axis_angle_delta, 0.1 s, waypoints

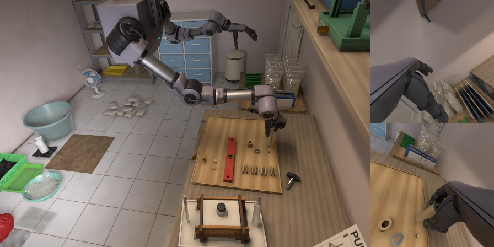R 641 -134 107, 0 0 -100, 51 86 0, 38, tips 15 20 125, 23 74 125, 5 73 125, -11 40 66, -27 38 59. L 499 380 347, 43 0 -90, -90 0 -43, 96, tips 15 12 123, 26 -105 124, 5 -106 125, -16 -106 122, -40 -102 103. Base. Camera 496 -1085 872, -22 77 -61, 97 21 -8

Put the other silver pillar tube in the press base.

right position: 0.0 0.0 0.0; rotation: 0.06 -0.73 -0.68 0.4; gripper: 3.8; thumb: 0.0 0.0 0.0; index: 0.0 0.0 0.0; ring: 0.0 0.0 -0.1
left position: 0.0 0.0 0.0; rotation: -0.16 0.99 0.00 0.8; thumb: 0.0 0.0 0.0
base: 0.0 0.0 0.0
